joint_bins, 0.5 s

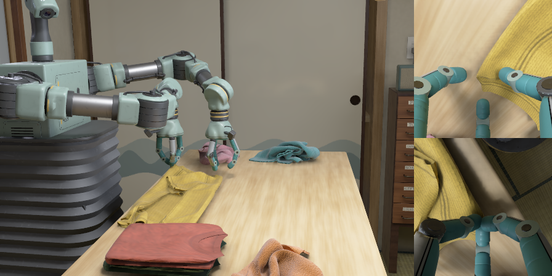R joints 81 -14 -87 88 -138 117 128, 360 184 878, 0 0 -100, -43 91 0, 0, tips 0 -10 144, 5 2 142, -6 3 143. L joints 99 34 -112 95 -109 87 -82, 527 189 872, 0 0 -100, -42 -91 0, 45, tips 0 30 147, 27 -16 147, -26 -15 146. Torso joints 324. Base. Camera 811 -1388 1290, -20 96 -20, 98 20 -3

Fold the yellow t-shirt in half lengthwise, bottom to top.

128 128 128 128 128 128 128 19 128 128 128 128 128 128 128 128 128 121 128 127 128 124 122 132 81 128 128 128 128 128 128 128 128 128 128 128 128 128
